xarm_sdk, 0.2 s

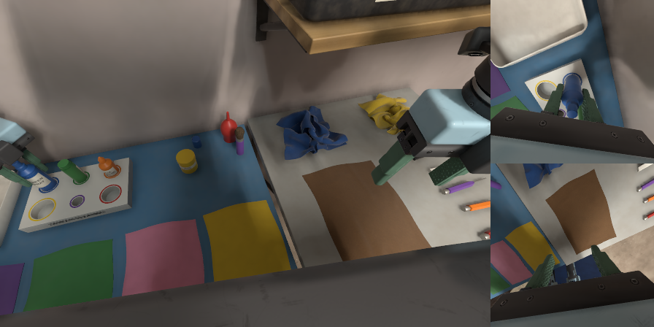R 314 -250 232, 2 0 -100, -15 -99 0, 70. L 518 438 58, -1 1 -100, 89 -46 -1, 33. Base. Head -8 56. Camera 198 -10 478, 55 -8 -83, -14 -99 0
right.set_servo_cartesian([313.7, -249.9, 232.2, -179.8, -0.9, -8.4])
right.set_gripper_position(544)
left.set_servo_cartesian([517.8, 438.0, 57.9, -179.2, -0.6, 62.8])
left.set_gripper_position(258)
base.move(0.0, 0.0, 0.0)
head.move(-8.0, 55.9)

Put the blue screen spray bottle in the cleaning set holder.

left.set_servo_cartesian([517.8, 438.0, 50.9, -179.2, -0.5, 62.8])
left.set_gripper_position(221)
base.move(0.0, 0.1, 0.0)
